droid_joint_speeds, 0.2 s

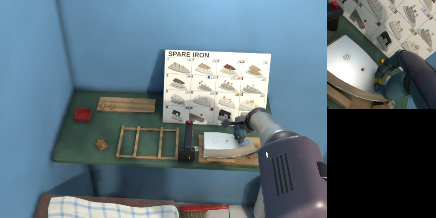R joints 16 3 -28 118 14 23 -18, 389 -271 921, -1 0 -100, 80 -60 -1, 9, tips 16 34 124, 24 58 125, 6 60 125, -10 43 56, -22 42 51. Torso joints 545. Base. Camera -202 623 2014, 56 -49 -67, -66 -75 0

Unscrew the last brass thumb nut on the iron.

[0.39, 0.14, 0.10, -0.13, 1.16, 0.51, -1.90, 1.00, 0.000, 0.000, 0.000, 0.000, 0.000, 0.000, 0.000, 0.000, 0.000, 0.000, 0.000, 0.000, 0.000, 0.000, 0.000, 0.000, 0.000, 0.000, 0.00]
